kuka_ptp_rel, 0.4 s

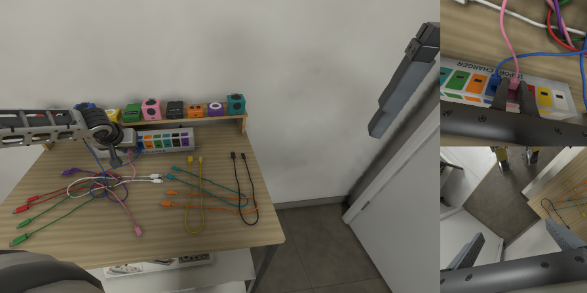R joints 133 34 -95 109 -50 97 -105, 326 -102 392, 0 0 -100, 0 100 0, 110. L joints 45 86 -71 100 53 -48 64, 425 526 51, 42 27 -87, -53 85 0, 19. Torso joints 464. Base. Head 25 42. Camera 116 36 504, 67 31 -67, 42 -91 0

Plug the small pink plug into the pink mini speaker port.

L: PTP_REL {A1 0.48, A2 2.22, A3 0.74, A4 2.93, A5 0.94, A6 -1.32, A7 0.08}
L: GRIP(24.9)
